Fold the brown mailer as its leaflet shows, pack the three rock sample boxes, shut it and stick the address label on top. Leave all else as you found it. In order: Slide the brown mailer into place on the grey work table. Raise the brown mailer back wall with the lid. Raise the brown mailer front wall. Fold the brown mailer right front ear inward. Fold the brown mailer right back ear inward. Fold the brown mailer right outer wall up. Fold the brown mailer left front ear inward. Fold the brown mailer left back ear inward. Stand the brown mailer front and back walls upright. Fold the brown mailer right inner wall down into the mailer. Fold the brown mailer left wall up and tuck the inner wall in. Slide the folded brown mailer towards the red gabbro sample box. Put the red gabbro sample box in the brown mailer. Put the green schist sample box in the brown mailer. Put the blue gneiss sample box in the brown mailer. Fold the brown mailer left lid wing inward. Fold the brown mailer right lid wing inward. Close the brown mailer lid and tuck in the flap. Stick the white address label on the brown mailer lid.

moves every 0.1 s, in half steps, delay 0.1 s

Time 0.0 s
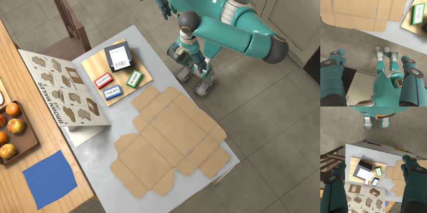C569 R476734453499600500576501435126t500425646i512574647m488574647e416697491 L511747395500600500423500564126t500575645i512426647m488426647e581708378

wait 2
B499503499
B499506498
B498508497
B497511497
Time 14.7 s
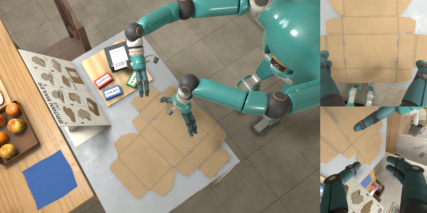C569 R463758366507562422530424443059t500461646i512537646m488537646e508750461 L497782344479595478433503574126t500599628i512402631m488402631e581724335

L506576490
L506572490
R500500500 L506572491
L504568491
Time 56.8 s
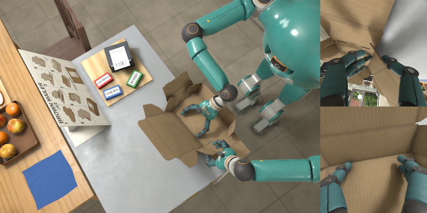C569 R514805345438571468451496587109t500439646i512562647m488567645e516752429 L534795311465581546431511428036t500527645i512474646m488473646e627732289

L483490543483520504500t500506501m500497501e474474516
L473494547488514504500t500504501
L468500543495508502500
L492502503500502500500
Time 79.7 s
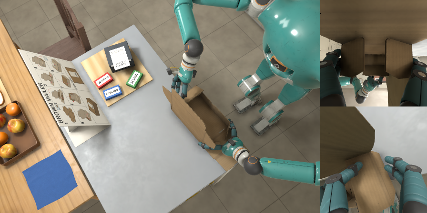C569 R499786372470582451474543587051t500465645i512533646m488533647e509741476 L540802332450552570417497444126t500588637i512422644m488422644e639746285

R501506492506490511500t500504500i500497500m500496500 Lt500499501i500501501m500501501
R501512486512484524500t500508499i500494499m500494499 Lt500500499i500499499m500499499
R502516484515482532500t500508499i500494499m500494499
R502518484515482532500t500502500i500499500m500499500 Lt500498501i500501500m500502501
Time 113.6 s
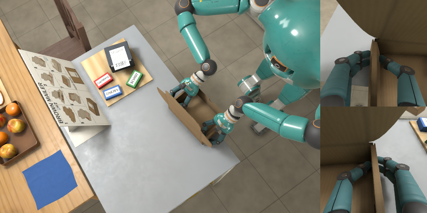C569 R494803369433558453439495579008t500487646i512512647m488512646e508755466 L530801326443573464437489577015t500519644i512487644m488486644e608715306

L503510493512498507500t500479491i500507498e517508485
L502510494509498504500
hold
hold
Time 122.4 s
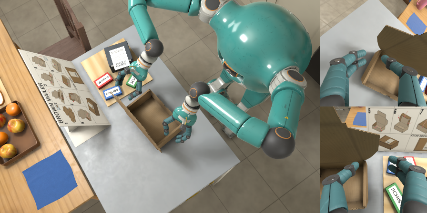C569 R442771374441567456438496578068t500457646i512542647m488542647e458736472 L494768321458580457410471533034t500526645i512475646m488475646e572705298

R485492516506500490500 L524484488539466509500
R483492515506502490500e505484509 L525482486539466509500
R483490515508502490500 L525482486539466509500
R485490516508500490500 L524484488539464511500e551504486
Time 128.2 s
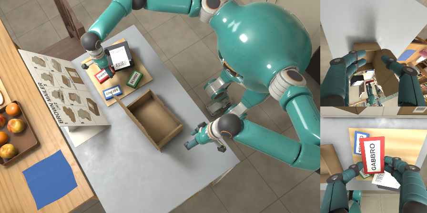C569 R421777399500600500440499580045t500469645i512531647m488531646e457733463 L512757314453588503436469430034t500526645i512475646m488475646e609715287

R600498443500496500500e500494483
R597498440e501490470
R593498434499498497500e501494455 L500500500
R590498426501496498500e503494439
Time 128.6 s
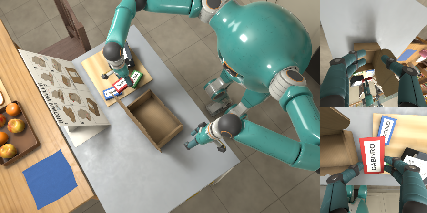C569 R443776387499600500438499579045t500469645i512531647m488531646e457732460 L512757314453588503436469430034t500526645i512475646m488475646e609715287

R585496418500496500500
R582498414
R577504415498498499500
R571508419498496499500
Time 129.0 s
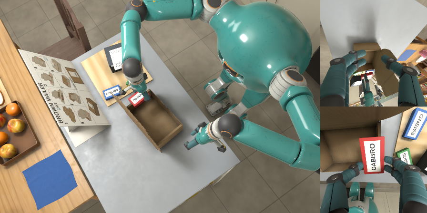C569 R462776368500600500436499577045t500469645i512531647m488531646e459731444 L511757314453588503436469430034t500526645i512475646m488475646e608715287

R559518433
R546532449500498500500
R528548468
R513558484
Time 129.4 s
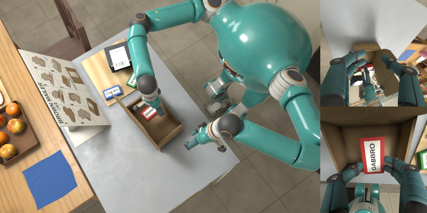C569 R474782355500600500435499576045t500469645i512531647m488531646e462733429 L512757314453588503436469430034t500526645i512475646m488475646e608715287

R505564493
R501564498
R500556500
R500546500
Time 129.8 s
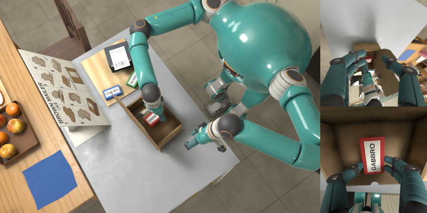C569 R475796353500600500435500576045t500469645i512531647m488531646e462740427 L511757314453588503436469430034t500526645i512475646m488475646e609715287

R500538500e498514499
R499530502e499506504
R500514500e499504502
R500502500
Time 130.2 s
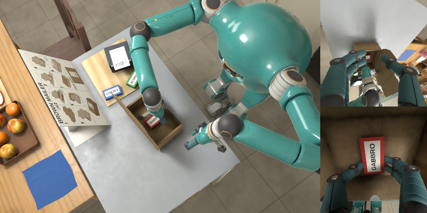C569 R475803354500600500435500576045t500469645i512531647m488531647e462743427 L511757313453588503436469430034t500526645i512475646m488475646e608715287

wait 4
R502500501
hold
hold
hold
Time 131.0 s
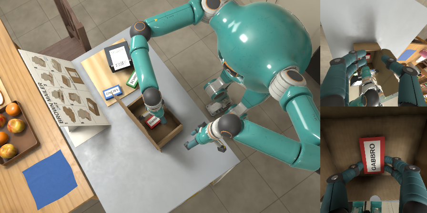C569 R475803354500600500435500576045t500469645i512531647m488531647e462744427 L511757314453588503436469430034t500526645i512475646m488475646e608715287

R500502500t500505499i500496499m500496499
Rt500501500i500499500m500499500
Rt500499500i500502500m500502500
Rt500497500i500503500m500503500
Rt500497500i500504500m500504500
hold
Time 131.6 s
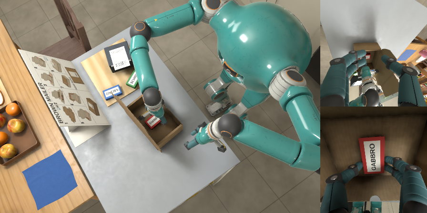C569 R475803354500600500435500576050t500466645i512533647m488533647e462744427 L512757314453588503436469430034t500526645i512475646m488475646e608715287

hold
Rt500499500
R500478500
R500444500
R499418502
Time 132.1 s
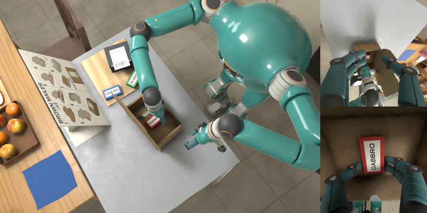C569 R475802354500600500435500576054t500464645i512535647m488535647e462743427 L511757314453588503436469430034t500526645i512475646m488475646e608715287

R499412504500502500500
R494418510500508500500t500491500i500509500m500508500
R487432521501514498500t500483500i500517500m500517500
R478450534501524498500t500478500i500522500m500522500
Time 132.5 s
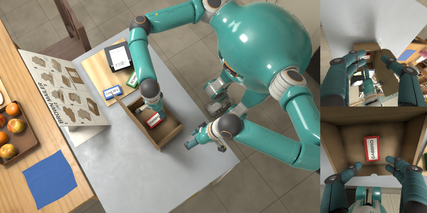C569 R474784355500600500437500577057t500462645i512537647m488537647e462734428 L512757314453588504436469430034t500526645i512475646m488475646e608715287

R470468548500532500500
R463482561500540500500t500491500
R458492567502546501500
R455498570502548501500
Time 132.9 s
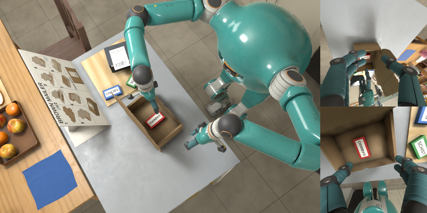C569 R468776365500600499456501590099t500441645i512558647m488558647e460730438 L512757314453588504436469430034t500526645i512475646m488475646e609715287

R455500570500548500500e491492572
R456502573500548500500
R456504573500548500500 L500500500
R455508570501548498500
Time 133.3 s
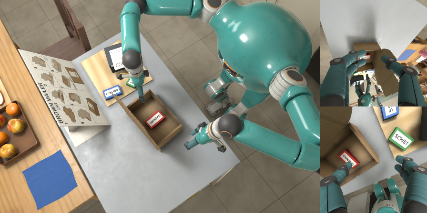C569 R458776380500600500492500600101t500440646i512558647m488558647e458729455 L511757314453588504436469430034t500526645i512475646m488475646e609715287

R455510570501548498500
R455516570502548501500
R455522570502548501500
R466518553500536500500
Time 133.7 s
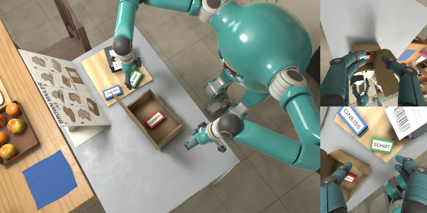C569 R448778396500600500529500596101t500440646i512558647m488559647e458730470 L511757314453588504436469430034t500526645i512475646m488475646e609715287

R485510526500516500500
R498502506
hold
hold
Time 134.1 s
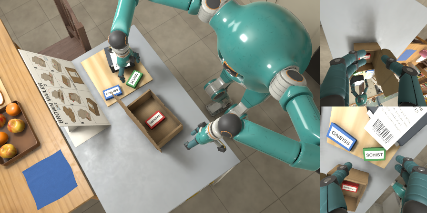C569 R444781404500600500544500590101t500440646i512558647m488559647e459731477 L512757314453588503436469430034t500526645i512475646m488475646e609715287

hold
R502534501t500501500
R504566500500502500500t500505500i500496500m500496500e499516508
R504574501i500498500m500498500
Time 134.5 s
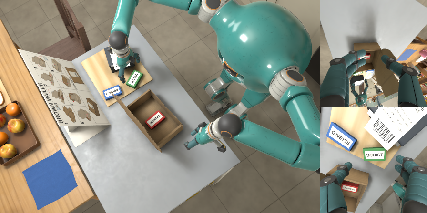C569 R444783403500600500544500590101t500440646i512558647m488559647e459732477 L512757314453588503436469430034t500526645i512475646m488475646e609715287

R502566501t500508501i500496501m500495501
R502558501t500499500i500499500m500499500
R502548501t500502500i500496500m500496500
R502528501t500498499i500499499m500499499
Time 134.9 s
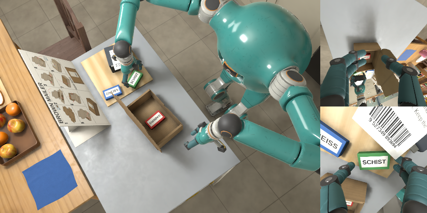C569 R445798404500600500545500590091t500447646i512555647m488555647e459736477 L512757314453588503436469430034t500526645i512475646m488475646e608715287

Rt500502500i500498500m500498500
Rt500499500i500501500m500501500
Rt500503500i500496500m500496500
Rt500511500i500489500m500489500
Rt500503500i500498500m500498500
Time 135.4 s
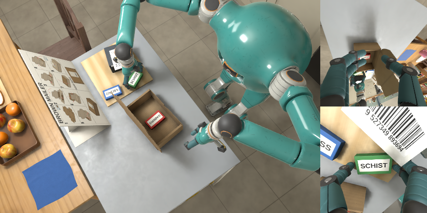C569 R445802404500600500545500590089t500446646i512553647m488553647e459738477 L512757314453588503436469430034t500526645i512475646m488475646e608715287

Rt500505500i500497500m500496500
Rt500509500i500494500m500494500
Rt500510500i500493500m500493500
R500496500t500512500i500490500m500490500
R501472496
R502446494m500490500
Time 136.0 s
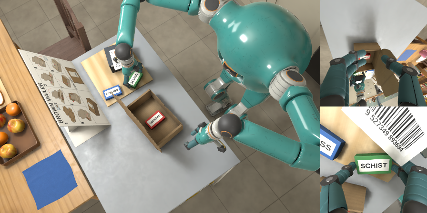C569 R445802404500600500545500590080t500451646i512549647m488548647e459738477 L511757313453588503436469430034t500526645i512475646m488475646e608715287

R502430494
R502424494
R500418494e504464489
R502420494
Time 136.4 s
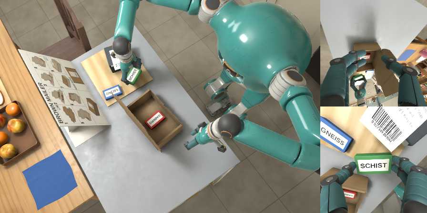C569 R446788403500600500545500589080t500451646i512548647m488548647e459733476 L511757314453588503436469430034t500526645i512475646m488475646e608715287

R501450496
hold
R500498500
hold
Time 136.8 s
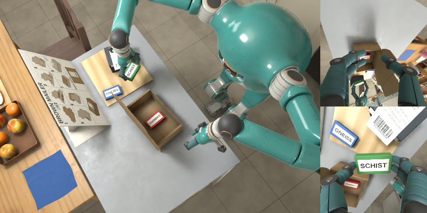C569 R446777402500600500545500590080t500451646i512548647m488548647e460729475 L512757313453588504436469430034t500526645i512475646m488475646e609715287

R505498493500502500500
R524500456500508500500
R547500415500516500500
R557498396502518501500
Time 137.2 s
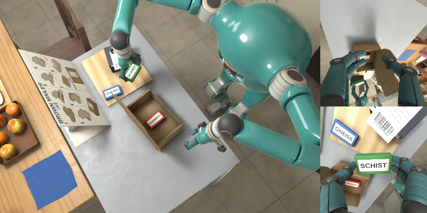C569 R448777398500600500547500588080t500451646i512548647m488548647e459729471 L511757314453588503436469430034t500526645i512475646m488475646e608715287

R559498394500518500500
R559498394500520500500
R557498396500520500500e516490395
R558498394500518500500e526486398
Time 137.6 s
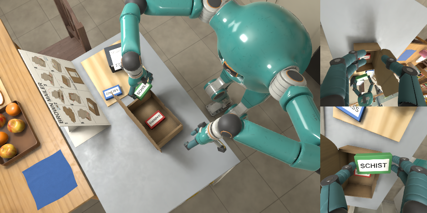C569 R461776375500600501559499581080t500451646i512548647m488548647e458728449 L511757314453588503436469430034t500526645i512475646m488475646e608715287

R559498396497518501500e532490399
R556502402497518501500
R551508410500516500500
R540520426500514500500
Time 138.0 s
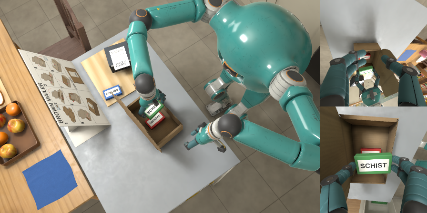C569 R473777352500600500570500571080t500451646i512548647m488548647e465727426 L512757313453588503436469430034t500526645i512475646m488475646e608715287

R530534445498510499500
R518550466498506499500
R509560482
R503564493
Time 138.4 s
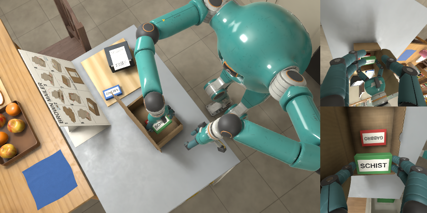C569 R480784339500600500576499565080t500451646i512548647m488548647e471730413 L512757313453588503436469430034t500526645i512475646m488475646e608715287

R501562498
R501554503
R499546502
R500536500
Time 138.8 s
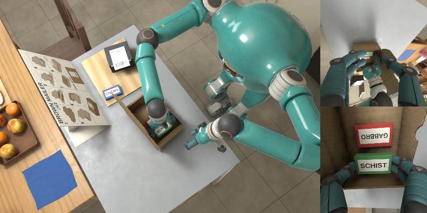C569 R481797339500600500576500565080t500451646i512548647m488548647e470737413 L511757313453588503436469430034t500526645i512475646m488475646e608715287

R500528500500502500500
R500514500
hold
hold
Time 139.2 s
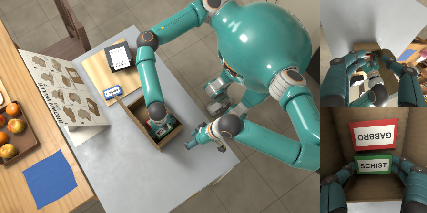C569 R481803339500600500576500565080t500451646i512548647m488548647e470741413 L511757314453588503436469430034t500526645i512475646m488475646e608715287

R500504500t500509500i500493500m500493500
Rt500503500i500498500m500498500
Rt500499500i500501500m500501500
Rt500498500i500502500m500502500
Rt500497500i500503500m500503500
Ri500503500m500503500
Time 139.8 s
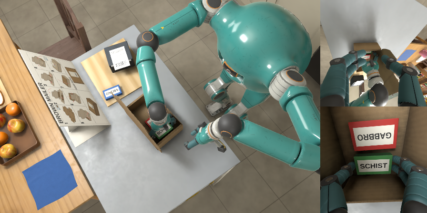C569 R481804339500600500576500565084t500449646i512550647m488550647e470741413 L511757313453588503436469430034t500526645i512475646m488475646e608715287

Rt500498500i500502500m500502500
hold
R500494500
R500464500
R500430500
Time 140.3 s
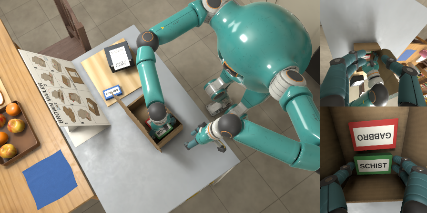C569 R481803339500600500576499565088t500447646i512552647m488552647e470741413 L511757313453588503436469430034t500526645i512475646m488475646e608715287

R500414500
R499416504m500501500
R488428514
R476440527500504500500
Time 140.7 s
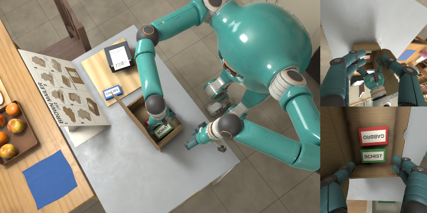C569 R480785339500600500576500565088t500447646i512552647m488552647e471732413 L512757313453588503436469430034t500526645i512475646m488475646e608715287

R461460545500506500500
R448478559500508500500
R439494572500510500500
R432502578500510500500
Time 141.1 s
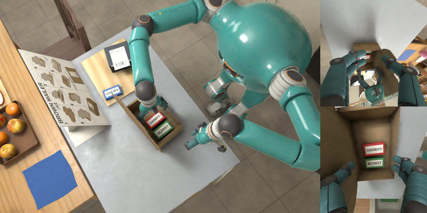C569 R471777350500600500579500561088t500447646i512552647m488552647e467728422 L512757313453588504436469430034t500526645i512475646m488475646e608715287

R429506581502512501500
R429506581502512501500e477500579
R429506580500510500500e482498577
R428504577500510500500t500496500i500505500m500504500
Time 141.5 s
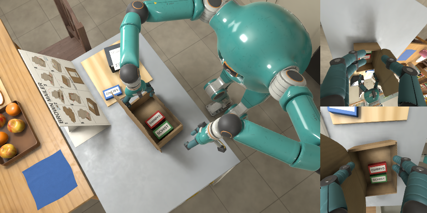C569 R455778368500600500584500554088t500447646i512552647m488552647e460728440 L511757313453588504436469430034t500526645i512475646m488475646e609715287

R423502568500512500500t500494500i500506500m500506500
R415498557500512500500
R409500544502512501500
R406502529502510501500
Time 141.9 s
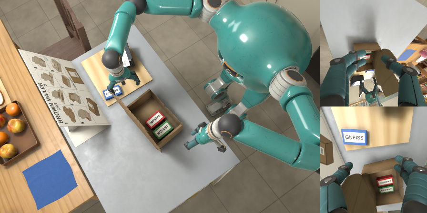C569 R438778382500600500589500546099t500441646i512557647m488558647e458729453 L512757314453588504436469430034t500526645i512475646m488475646e609715287

R405508518500510500500
R414516511500510500500
R448514505
R483504500
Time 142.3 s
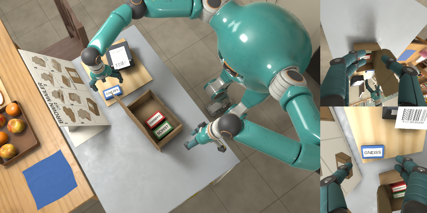C569 R419781386501600500592499540100t500441646i512558647m488558647e458732450 L511757313453588503436469430034t500526645i512475646m488475646e609715287

hold
hold
hold
hold
hold
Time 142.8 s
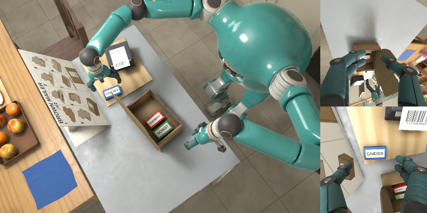C569 R418781386500600500592500540100t500441646i512558647m488558647e458732449 L511757314453588503436469430034t500526645i512475646m488475646e608715287

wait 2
R502534501
R503566503500502500500t500504500i500497500m500496500
R502574505t500505500i500498500m500498500
R501566503t500503500i500498500m500498500
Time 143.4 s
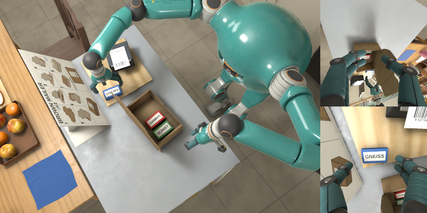C569 R418790386500600500592500539096t500443646i512556647m488556647e457735450 L511757314453588504436469430034t500526645i512475646m488475646e609715287

R501558503t500502500i500498500m500498500
R502548501t500506501i500495501m500495501
R502528501t500499500i500499500m500499500
Rt500504500i500496500m500496500
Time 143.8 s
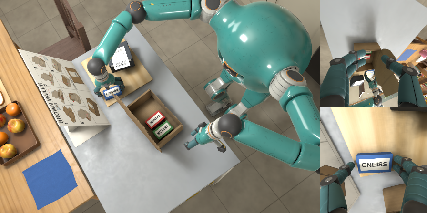C569 R419801387500600500592500539088t500448646i512553647m488553647e456741452 L511757314453588503436469430034t500526645i512475646m488475646e609715287

Rt500497499i500501499m500501499
R500500500t500501499i500498499m500498499
Rt500509500i500490500m500490500
Rt500503500i500497500m500497500
Rt500505500i500495500m500495500
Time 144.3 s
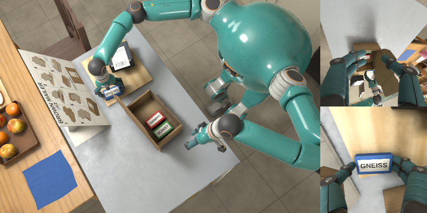C569 R419802387500600500592500539082t500450646i512549646m488549646e456741452 L511757314453588503436469430034t500526645i512475646m488475646e609715287

Rt500509500i500494500m500494500
Rt500510500i500493500m500493500
R500494500t500512500i500491500m500491500
R500468500i500490500m500490500
R500438500t500512499
R500422500e504460495
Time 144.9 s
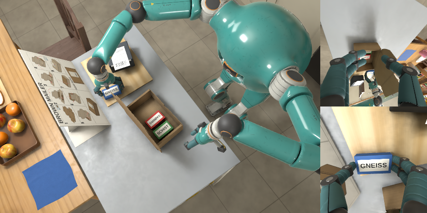C569 R419797387500600500592500539080t500451646i512548647m488548647e456740452 L511757313453588503436469430034t500526645i512475646m488475646e608715287

R500422500e507458492
R500422500
R502430501
R500454500
